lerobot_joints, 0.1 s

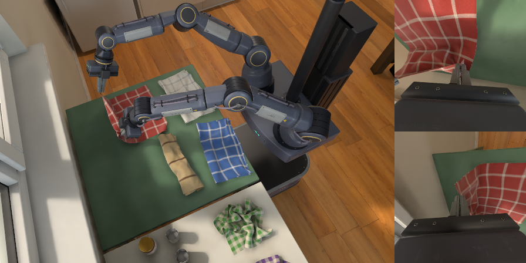R joints 21 53 36 37 -36 69 -94, 725 -330 944, 44 19 -88, -89 3 -45, 1. L joints -38 73 -34 37 23 51 6, 706 -132 885, 44 -30 -84, 25 95 -21, 3. Torso joints 404. Base. Camera 651 490 1867, -19 -44 -88, -90 44 -3
{"right_j1.pos": 20.8, "right_j2.pos": 52.7, "right_j3.pos": 35.9, "right_j4.pos": 37.2, "right_j5.pos": -35.7, "right_j6.pos": 68.7, "right_j7.pos": -94.4, "right_grip.pos": 1, "left_j1.pos": -37.8, "left_j2.pos": 73.3, "left_j3.pos": -34.2, "left_j4.pos": 36.6, "left_j5.pos": 23.5, "left_j6.pos": 51.1, "left_j7.pos": 5.7, "left_grip.pos": 2, "t1.pos": 404.5, "forward.pos": 0.0, "left.pos": 0.0, "turn_left.pos": 0.0}

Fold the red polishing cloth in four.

{"right_j1.pos": 20.8, "right_j2.pos": 53.5, "right_j3.pos": 35.9, "right_j4.pos": 36.5, "right_j5.pos": -35.7, "right_j6.pos": 68.1, "right_j7.pos": -94.9, "right_grip.pos": 0, "left_j1.pos": -37.1, "left_j2.pos": 74.2, "left_j3.pos": -34.1, "left_j4.pos": 35.4, "left_j5.pos": 23.4, "left_j6.pos": 51.2, "left_j7.pos": 5.9, "left_grip.pos": 0, "t1.pos": 404.5, "forward.pos": 0.0, "left.pos": 0.0, "turn_left.pos": 0.0}
